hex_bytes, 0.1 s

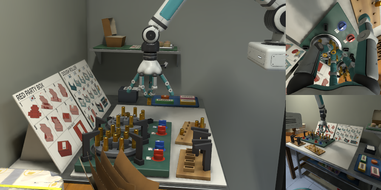R 34 338 1408, 0 100 0, -18 0 -98, 11, tips 0 -14 146, 94 -30 144, 8 11 147, -8 11 146, -96 -32 142. Base. Camera 525, 0 24 97, 100 -2 0

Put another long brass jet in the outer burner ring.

6D882A7E67F7819820FFF800800800800800800800800800800800800800800800800800800
